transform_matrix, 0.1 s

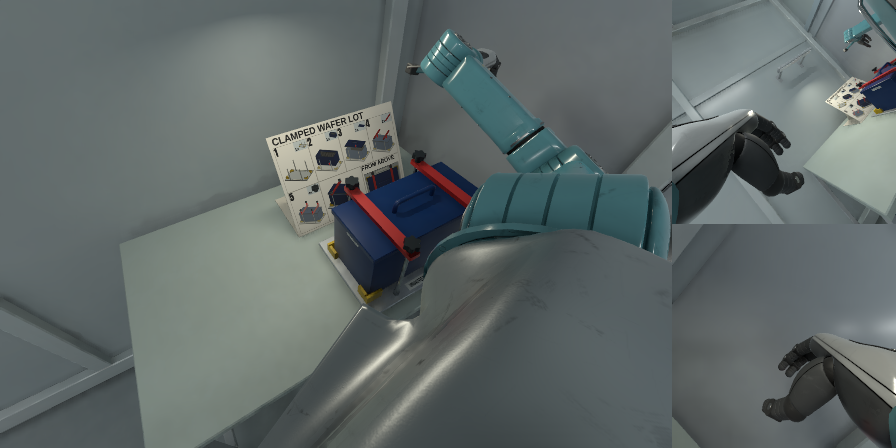R 237 -796 1113, -10 -49 -87, -18 -85 50, 48, tips 15 16 124, 22 78 125, 4 78 125. L 297 289 1036, 40 -51 -76, -52 56 -64, 40, tips 15 -20 124, 22 -74 125, 4 -74 125. Base. Head -54 49. Camera 97 -63 1415, 39 -53 -75, -81 -59 0
right matrix: 0.977 -0.184 -0.104 0.237 -0.211 -0.847 -0.488 -0.796 0.002 0.499 -0.867 1.113; gripper: 0.048; thumb: 0.015 0.016 0.124; index: 0.022 0.078 0.125; middle: 0.004 0.078 0.125
left matrix: -0.754 -0.522 0.400 0.297 -0.656 0.560 -0.506 0.289 0.040 -0.644 -0.764 1.036; gripper: 0.040; thumb: 0.015 -0.020 0.124; index: 0.022 -0.074 0.125; middle: 0.004 -0.074 0.125
base: 0.000 0.000 0.000
head: -0.936 0.848

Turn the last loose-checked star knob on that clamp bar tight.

done
